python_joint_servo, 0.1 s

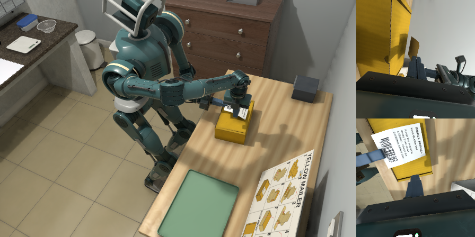R joints 110 15 -117 79 114 -75 -36, 516 -61 165, 0 -1 -100, 100 5 0, 0. L joints 12 7 -62 116 119 77 -27, 441 8 135, 99 8 -11, 11 1 99, 0. Torso joints 376. Base. Camera 727 -926 1153, -34 57 -75, 90 43 -8
right.servo_j([1.919, 0.256, -2.034, 1.376, 1.982, -1.304, -0.633])
right.gripper.move(0.000)
left.servo_j([0.216, 0.125, -1.087, 2.019, 2.070, 1.346, -0.464])
left.gripper.move(0.000)
torso.move(0.376)
base.move(0.000, 0.000, 0.000)

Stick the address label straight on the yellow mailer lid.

left.servo_j([0.218, 0.121, -1.087, 2.015, 2.071, 1.345, -0.465])
